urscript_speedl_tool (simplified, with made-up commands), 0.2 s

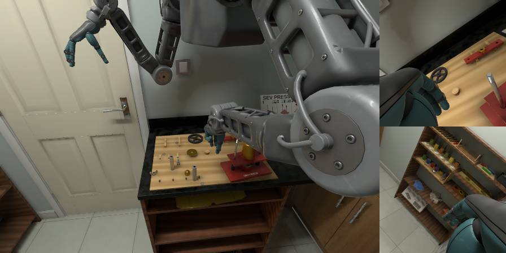R -384 124 695, 0 100 0, -94 0 -35, 96, tips 15 -12 123, 21 106 124, 4 106 125, -13 107 122. L 96 434 560, 1 100 -1, 18 -1 -98, 32, tips 15 -23 125, 23 -70 125, 6 -70 125, -10 -40 66. Base. Camera 1465, -1 51 86, 100 2 0

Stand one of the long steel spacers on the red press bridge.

right: speedl(in_tool([0.000, 0.000, 0.000, 0.00, 0.00, 0.00]), a=5)
right: rq_move(0)
right: set_thumb([0.000, 0.000, 0.000])
right: set_index([0.000, 0.000, 0.000])
right: set_middle([0.000, 0.000, 0.000])
right: set_ring([0.000, 0.000, 0.000])
left: speedl(in_tool([-0.190, 0.005, 0.112, 0.03, -0.02, -0.21]), a=5)
left: rq_move(171)
left: set_thumb([0.000, 0.000, 0.000])
left: set_index([0.000, 0.000, 0.000])
left: set_middle([0.000, 0.000, 0.000])
left: set_ring([0.000, 0.000, 0.000])
set_base([0.000, 0.000, 0.00])
